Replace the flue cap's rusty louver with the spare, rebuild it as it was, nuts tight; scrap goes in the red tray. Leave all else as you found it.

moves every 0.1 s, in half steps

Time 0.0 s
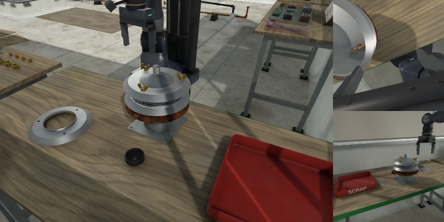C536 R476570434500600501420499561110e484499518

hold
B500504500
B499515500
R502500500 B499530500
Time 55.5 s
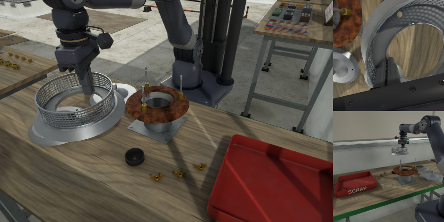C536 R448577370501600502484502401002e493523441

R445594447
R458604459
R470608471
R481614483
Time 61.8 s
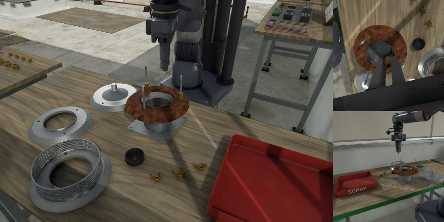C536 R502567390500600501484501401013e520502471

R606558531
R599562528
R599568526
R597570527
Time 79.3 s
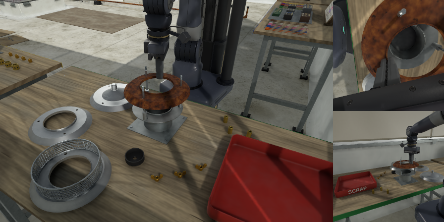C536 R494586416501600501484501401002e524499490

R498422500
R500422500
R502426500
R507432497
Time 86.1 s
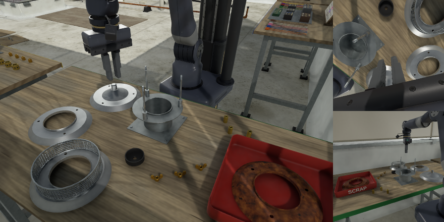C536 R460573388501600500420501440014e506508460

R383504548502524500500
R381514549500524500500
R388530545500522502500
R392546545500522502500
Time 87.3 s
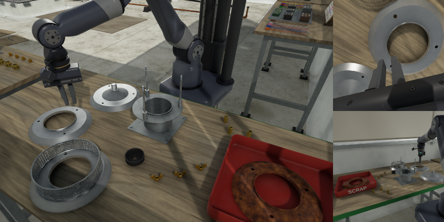C536 R418607405501600501406502465014e480520456

hold
R502498502
hold
R502508500
R502524500500500502500
R502544500
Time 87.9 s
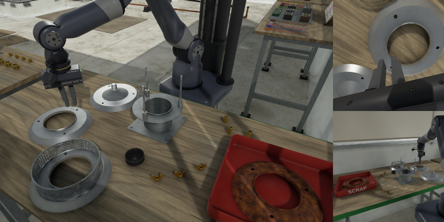C536 R419609405501600501406501465014e480521455

R504562501
R502560502
R502544502
R502524500
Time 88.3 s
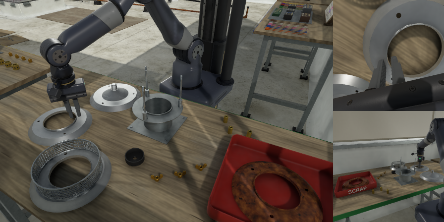C536 R419621405501600501406501465014e477524453

hold
R500500502
R500498502498500500486
hold
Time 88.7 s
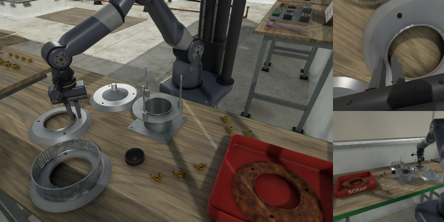C536 R419623405500600501406501465012e477524453

hold
R500500502
hold
hold
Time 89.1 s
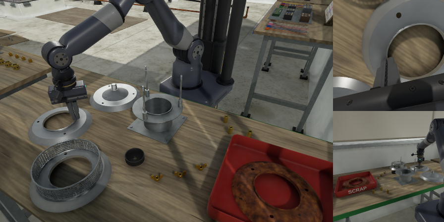C536 R419623405500600500406500465002e477524453

R500482502
R502460502
R506426501500502502500
R516398499500506502500
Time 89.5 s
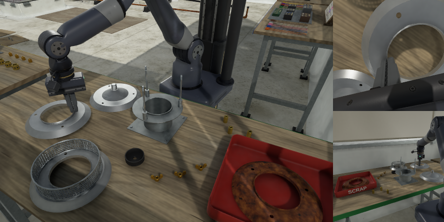C536 R420612405500600501406500466002e479521454

R532382498500510500500
R546384495500516500500
R566394494500524500500
R584404490500528500500
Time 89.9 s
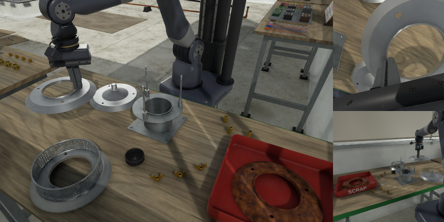C536 R432588403500600501402500480002e490513460

R598420490500534500500
R606436488500538500500
R615450486500540498500
R621460485500542498500
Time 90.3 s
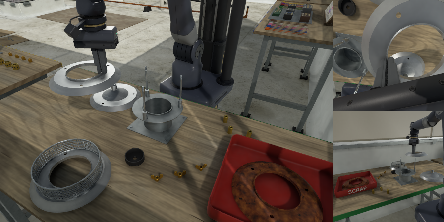C536 R455575400500600501400500509002e504506466

R623468485500544498500
R621474483500544500500
R625478483500544500500
R623482485500542500500
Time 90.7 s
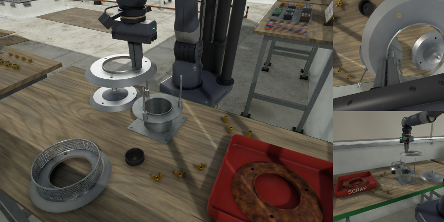C536 R482569396500600501409499541002e515502472

R617488486500542500500
R605496486500538498500
R577508490500528498500
R544516494498516500500
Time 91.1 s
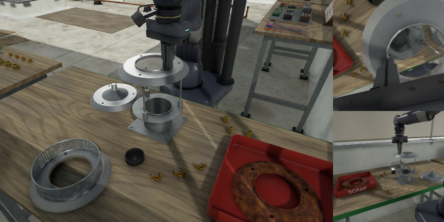C536 R502570393500600501421499562002e521501475

R516512499
R502502500500502500500
hold
hold
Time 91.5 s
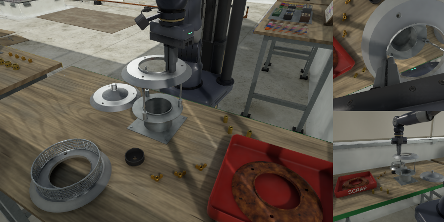C536 R503571393500600501423499563002e521501475

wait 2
R500516502
R498532502502502502500
R498534502
R498530500
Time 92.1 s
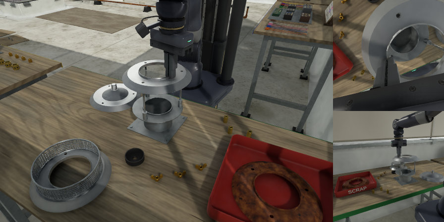C536 R503576393500600502423498564002e521501474

R500532500
R500538502
R500554502
R498566500
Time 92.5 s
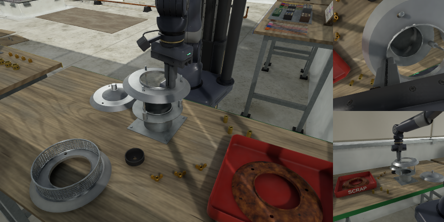C536 R503585393499600502423498564002e521502472

R498572500
R498566500
R500546502
R500528502
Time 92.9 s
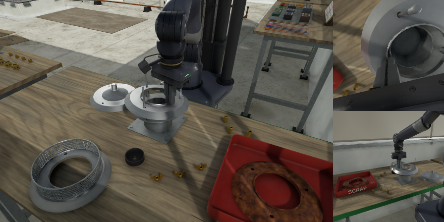C536 R503599393500600502423498564002e519503467

R500512502
hold
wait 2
R498496500
hold
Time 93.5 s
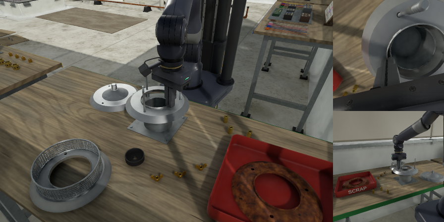C536 R503601393500600502423498564002e519503466

R500498500500500500512
hold
hold
R498498502
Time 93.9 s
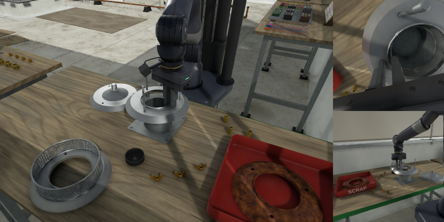C536 R503601393500600502423498564014e519504466

R498496502
R498482502498500500500
R500462502498500498500
R505430503
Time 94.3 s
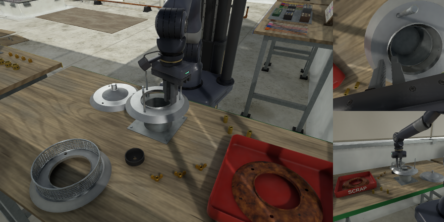C536 R503595393500600501423499564014e520503468

R511404504
R528392509
R547404513500500500514
R573442519
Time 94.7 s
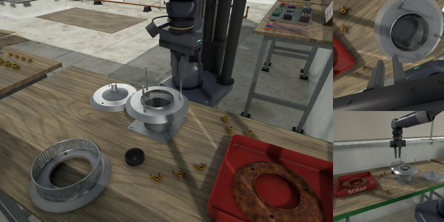C536 R511574394500600501423499564023e522501476

R592486521
R602528524
R600558522
R595574521
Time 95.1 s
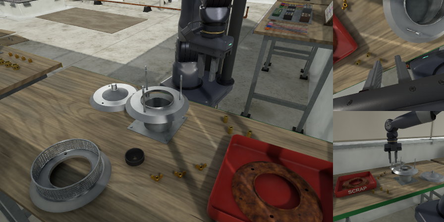C536 R532581399499600501423499564028e526500481

R591584519
R583594519
R570600515
R551604511
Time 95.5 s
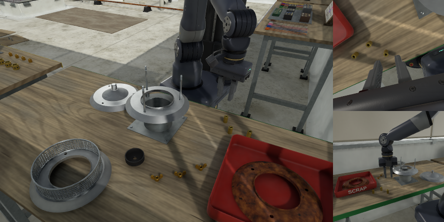C536 R549602403499600501423499564028e529501475

R536602507
R520578506
R507550503
R498522502
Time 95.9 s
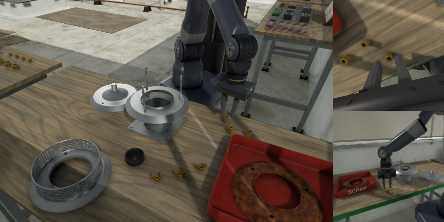C536 R553617403499600501423499564028e533504466

R498508502
hold
hold
R498510500
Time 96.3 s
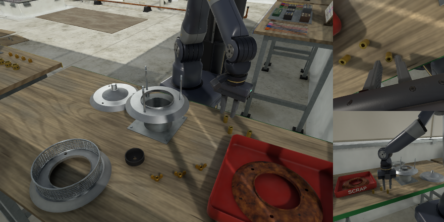C536 R553618403500600501423499564028e534504465

R498522500
R498528500
R498526500
R498516500
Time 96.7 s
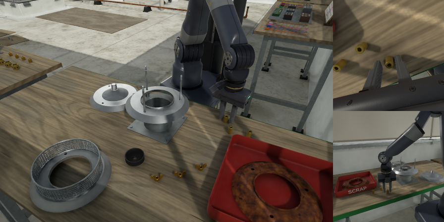C536 R553623403500600501423499564028e535505462

hold
R498500502
R498500502500500500483
hold
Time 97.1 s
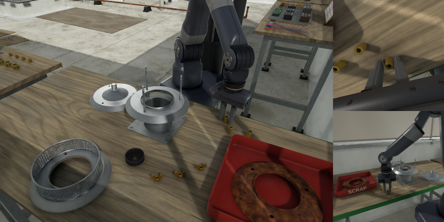C536 R553624403500600501423499564018e535506461

hold
hold
hold
R498498500500500500496
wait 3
R498482502
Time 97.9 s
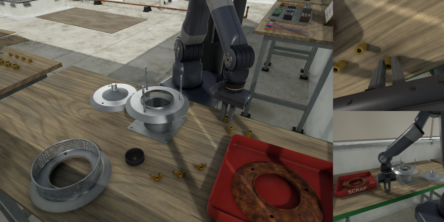C536 R553623403499600501423499564014e535506461

R498460502
R492428501
R483402497
R466388494
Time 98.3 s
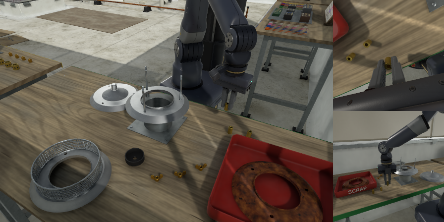C536 R550606403500600501423499564014e532503470

R451388491
R434398486
R419408481
R402420476
